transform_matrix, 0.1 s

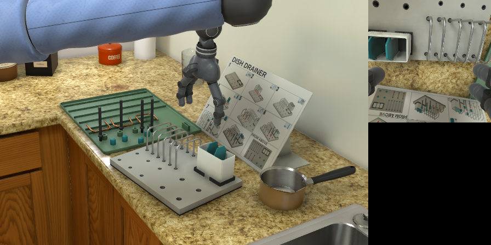R 716 -404 212, 6 7 -100, 22 97 8, 121, tips 0 -74 177, 15 70 178, -15 69 178. Base. Camera -489 -1189 839, 74 52 -43, 59 -81 4
matrix: -0.973 0.223 0.057 0.716 0.227 0.971 0.072 -0.404 -0.039 0.082 -0.996 0.212; gripper: 0.121; thumb: 0.000 -0.074 0.177; index: 0.015 0.070 0.178; middle: -0.015 0.069 0.178
base: 0.000 0.000 0.000

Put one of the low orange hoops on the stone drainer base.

matrix: -0.965 0.258 0.049 0.739 0.261 0.963 0.068 -0.354 -0.030 0.078 -0.996 0.210; gripper: 0.104; thumb: 0.000 -0.067 0.177; index: 0.015 0.058 0.178; middle: -0.015 0.056 0.178
